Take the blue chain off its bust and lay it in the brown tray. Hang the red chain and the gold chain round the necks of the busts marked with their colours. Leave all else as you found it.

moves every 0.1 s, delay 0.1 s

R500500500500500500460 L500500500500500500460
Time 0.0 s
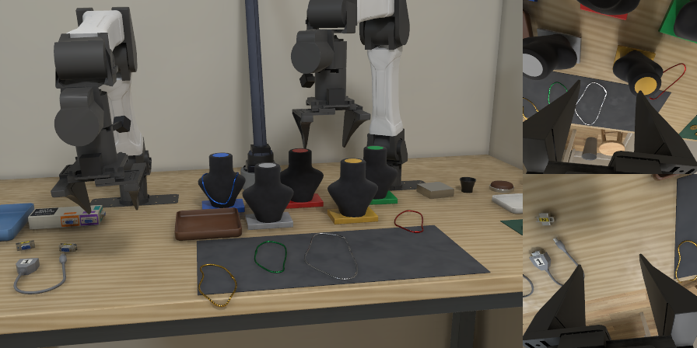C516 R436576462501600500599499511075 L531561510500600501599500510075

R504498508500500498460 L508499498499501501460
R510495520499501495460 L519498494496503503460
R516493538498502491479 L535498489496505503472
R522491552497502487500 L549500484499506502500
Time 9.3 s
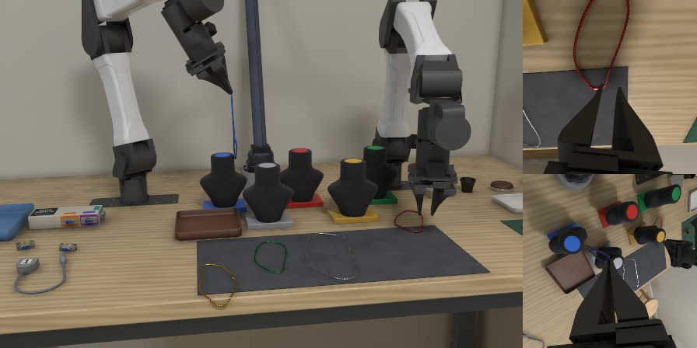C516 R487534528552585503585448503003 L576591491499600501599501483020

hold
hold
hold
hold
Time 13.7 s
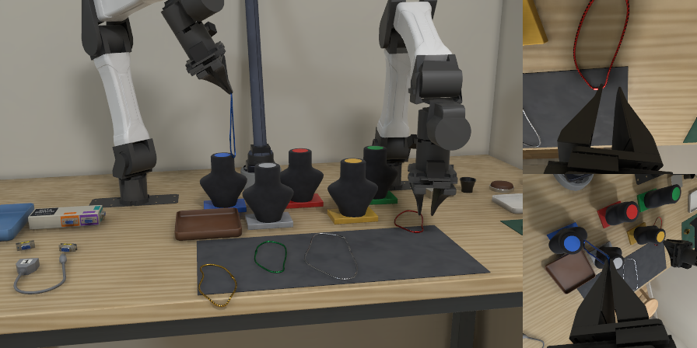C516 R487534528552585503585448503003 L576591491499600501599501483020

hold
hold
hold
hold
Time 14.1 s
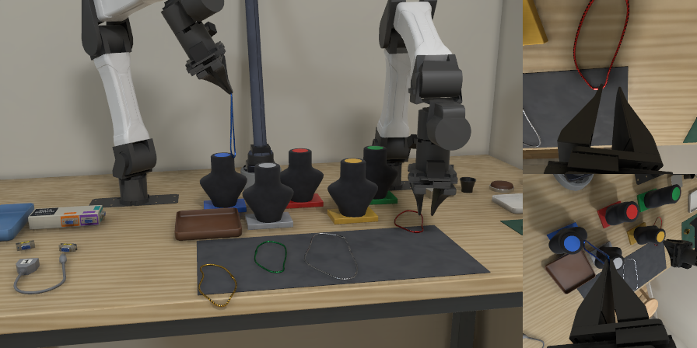C516 R487534528552585503585448503003 L576591491499600501599501483020

hold
hold
hold
hold
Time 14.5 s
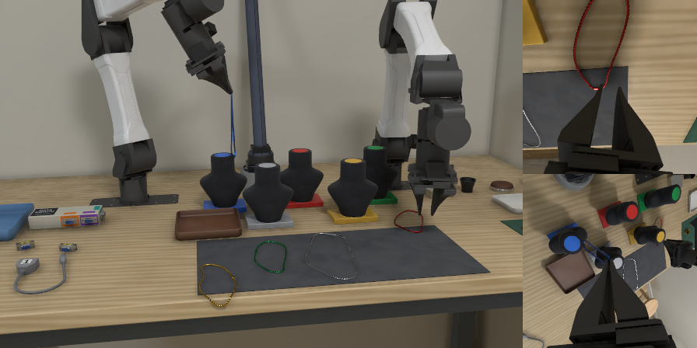C516 R487534528552585503585448503003 L576591491499600501599501483020

hold
hold
hold
hold
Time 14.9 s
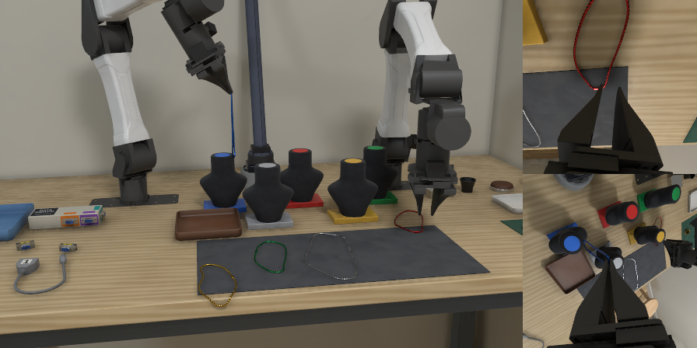C516 R487534528552585503585448503003 L576591491499600501599501483020

R502499491497498502500
R503499481494496504500
R502503473491493507500
R498510467488491510500
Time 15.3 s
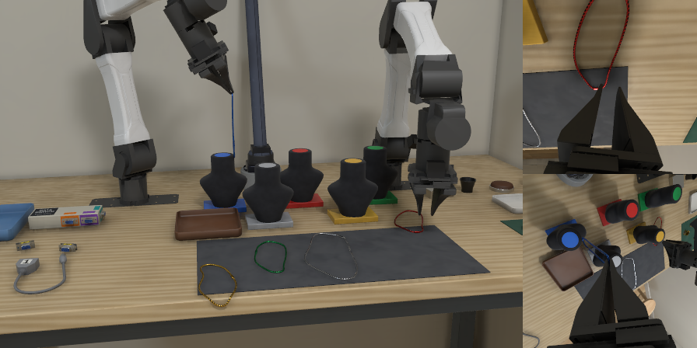C516 R488534524549587501587451509003 L576591491499600501599501483020

R492518462486488513500
R486525459485486515500
R480534463486485517500
R477542468487485516500
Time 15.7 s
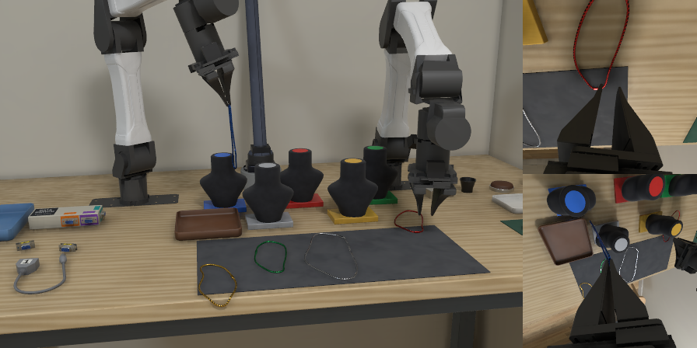C516 R484542511534594493590470532003 L576591491499600501599501483020

R477547476489487514500
R479549481491490511500
R484547485493493507500
R489547488495496504500
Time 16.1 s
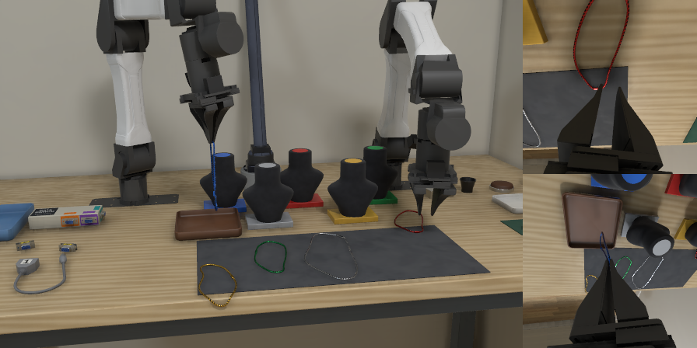C516 R477558503520597486587489548003 L576591491499600501599501483020

R495547490497498502500
R498547491499499501500
R499546490
R499545489501500502500
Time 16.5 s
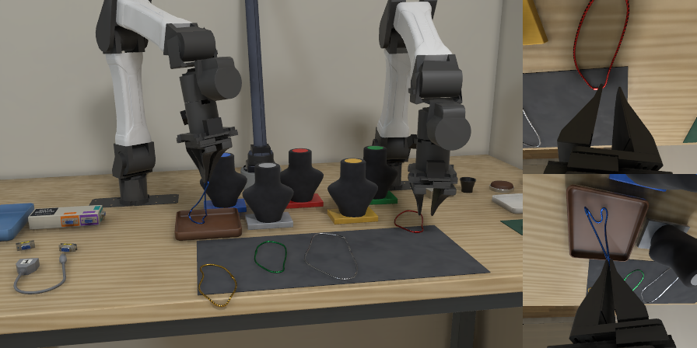C516 R474578499518597484585493552003 L576591491499600501599501483020

R499541491
R499534493501500501500
R499526495
R499520496
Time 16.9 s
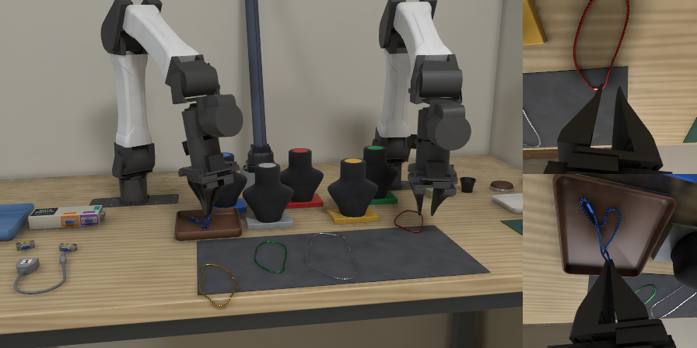C516 R475590496517597484586494551003 L576591491499600501599501483020

R499513498
R498508500
hold
hold
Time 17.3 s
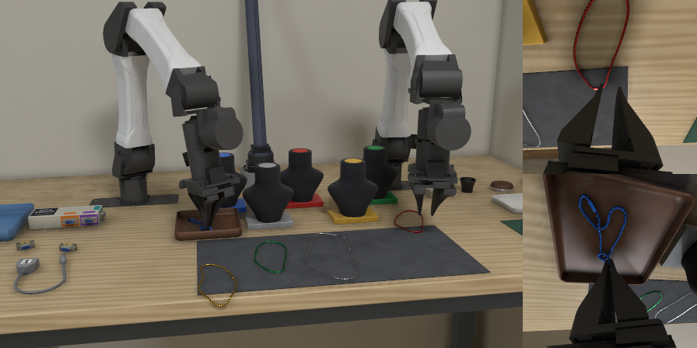C516 R475595494517597483586494551003 L576591491499600501599501483020

hold
hold
hold
R499504501501499500512
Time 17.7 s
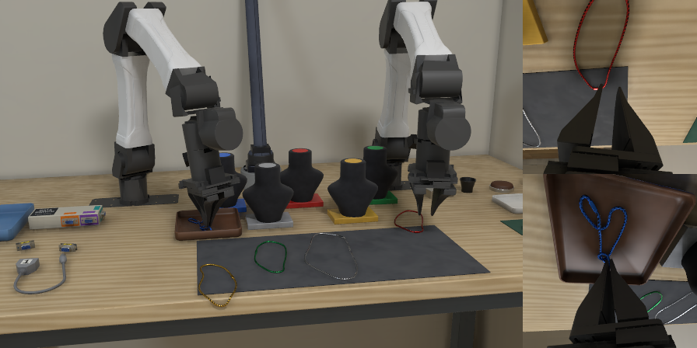C516 R475595495517597484586494551003 L576591491499600501599501483020

hold
hold
hold
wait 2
R503490503500498498500 L498505501500502501500
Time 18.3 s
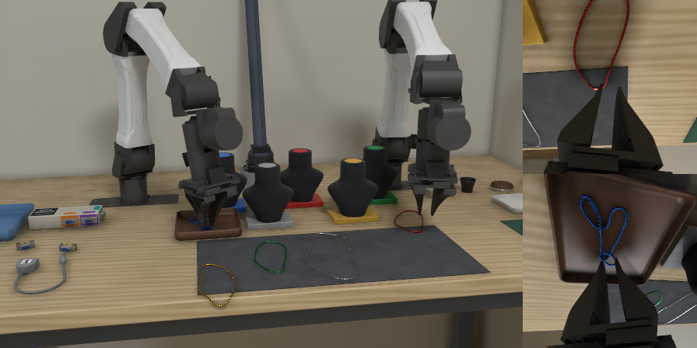C516 R475595494517597484585494552015 L576591491499600501599501483020

R508476507498495496506 L496510502500503501500
R513465516495489493500 L496515503501504501500
R521461527492482488500 L495518504501504501500
R531461538488474483500 L496519504
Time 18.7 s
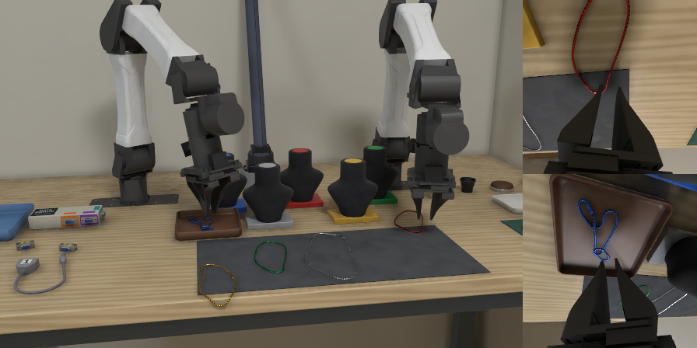C516 R478587499523596482580492559015 L575594492498600500598502480020

R535465545486470480500 L497517504
R536469550486468479500 L497515503
R536470552487467479500 L497512502
R536469553488467478500 L498509502
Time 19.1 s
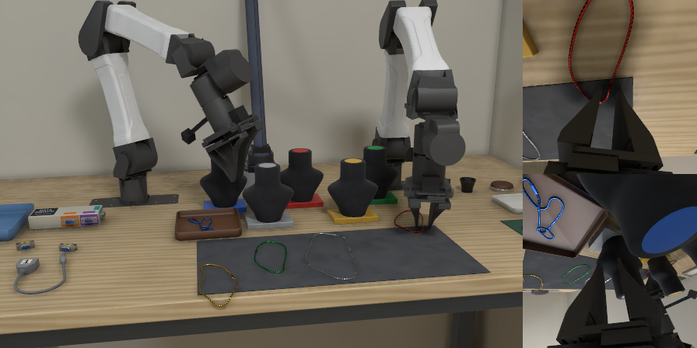C516 R492573515554582479550490586021 L575598492498600500598502479020

R536469553488467477500
R534469553489468477500
R533471552490469478500
R528477545492473482500
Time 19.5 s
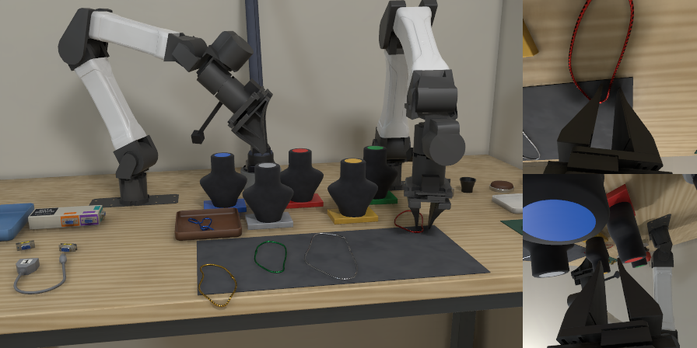C516 R507560534580559495508499600021 L575598492498600500598502479020

R520486534494480487500
R510493522497488492500
R504498511499494497500
hold
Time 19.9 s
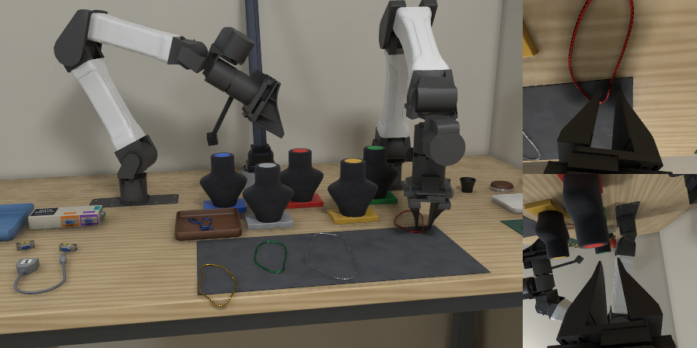C516 R514555544588546509486507599021 L575598492498600500598502479020

hold
L498509502502501501486
hold
hold
L497509502
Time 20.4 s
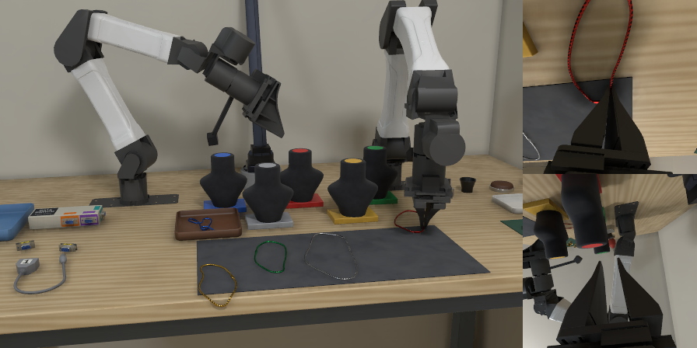C516 R514555544588546509486507599021 L575598492499600500598501479003

L497509502502501501497
hold
L497508502501501501506
hold
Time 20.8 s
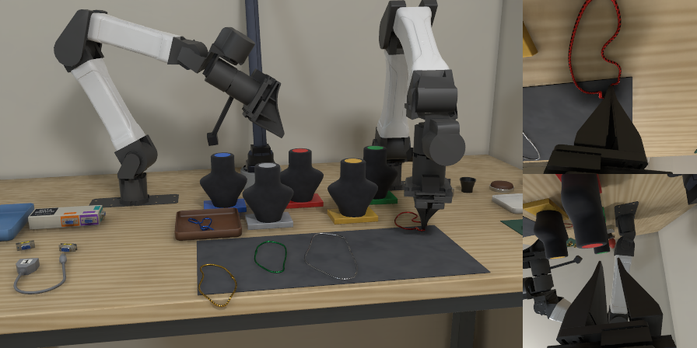C516 R514555544588546509486507599021 L575598492499600500598501479003

hold
L497508502502501501497
hold
L497508502502501501506
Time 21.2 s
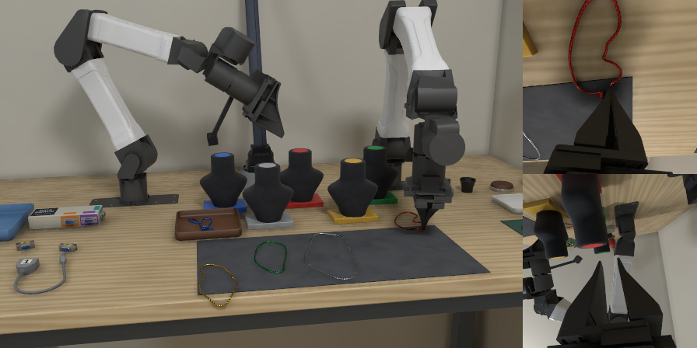C516 R514555544588546509486507599021 L575598492499600500598501479000

R500500500500500500500 L500500500500500500500
hold
hold
hold
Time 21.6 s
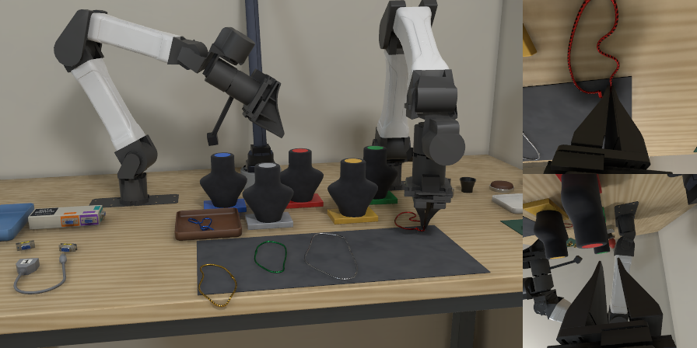C516 R514555544588546509486507599021 L575598492499600500598501479003

hold
L499501500500500501497
hold
L498501500500501501505
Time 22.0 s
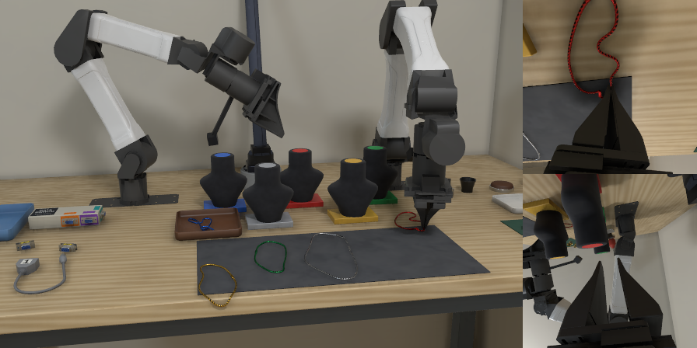C516 R514555544588546509486507599021 L575598492499600500598501479000

hold
L499501500500500500500
hold
L499500500
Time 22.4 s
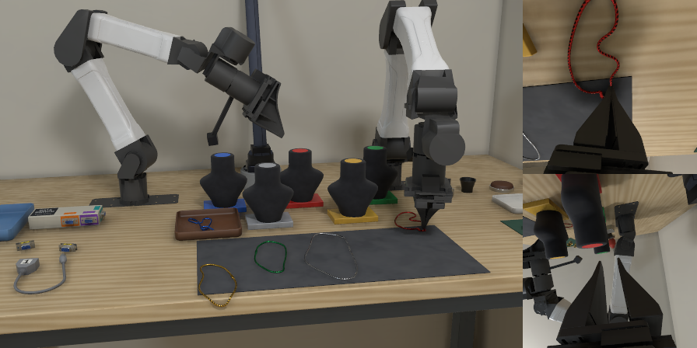C516 R514555544588546509486507599021 L575598492499600500598501479003

L497483500499500502497
L494457500
L492434499497500502500
L493426498496500502506
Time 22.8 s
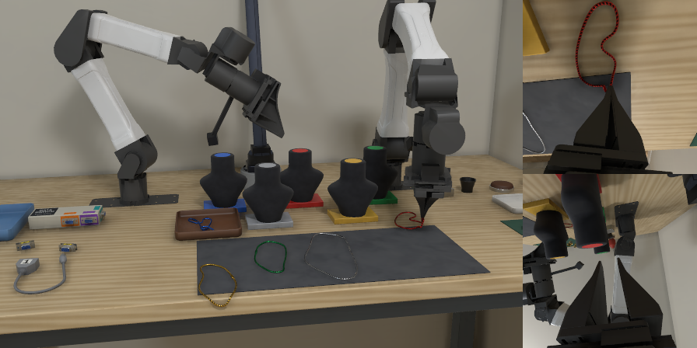C516 R514555544588546509486507599021 L574586493498600501598502479000

L492429503495500502500
L490435510494499503500
L485443520492499505497
L480451528490499507500
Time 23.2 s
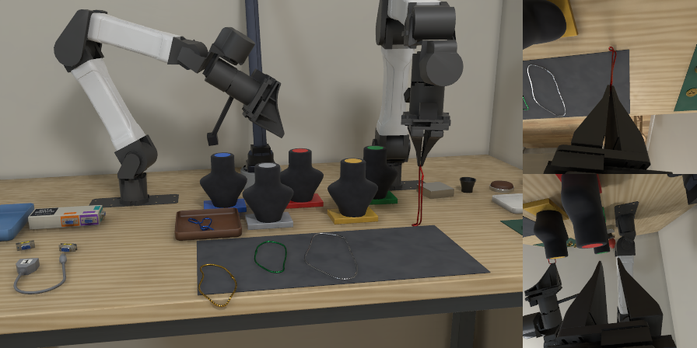C516 R514555544588546509486507599021 L571563496495600494598504479001

L475458535489499511505
L471464541487499514500
L467470548488500518500
L464474551490501520497
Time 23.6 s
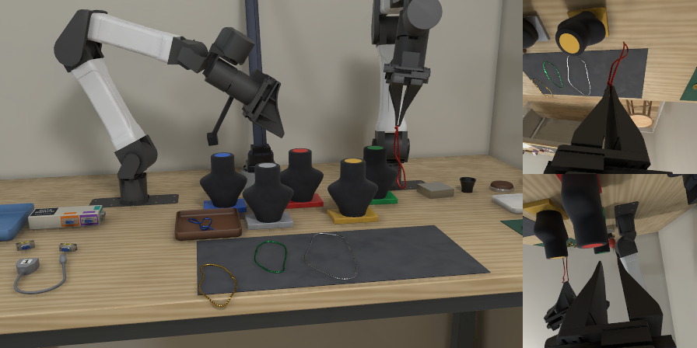C516 R514555544588546509486507599021 L561548510477595477596517478003

L464476552493501523500
L463477552495501526506
L464478552498501527500
L463478551502502527500
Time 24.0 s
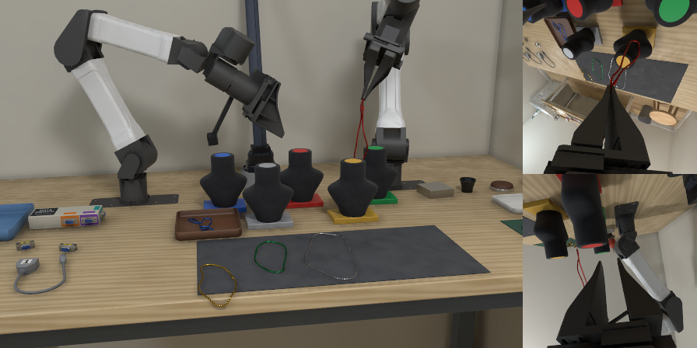C516 R514555544588546509486507599021 L547538528448579469585546473003

L461482544509502518497
L458487534517502505500
L458493525518501495506
L463496518514499492500
